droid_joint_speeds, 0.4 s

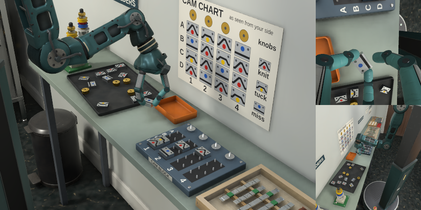R joints -43 -1 104 -30 -85 -147, 340 146 92, -12 -24 -96, -99 -2 13, 32, tips 0 -28 152, 15 9 149, -24 14 152. Torso joints 824. Base. Camera 462 -976 729, -7 86 -50, 100 7 -1

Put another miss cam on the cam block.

[0.61, 0.10, -0.24, -0.03, 0.14, 0.10, 0.89, 0.000, 0.000, 0.000, 0.000, 0.000, 0.000, 0.000, 0.000, 0.000, 0.000, 0.000, 0.000, 0.000]
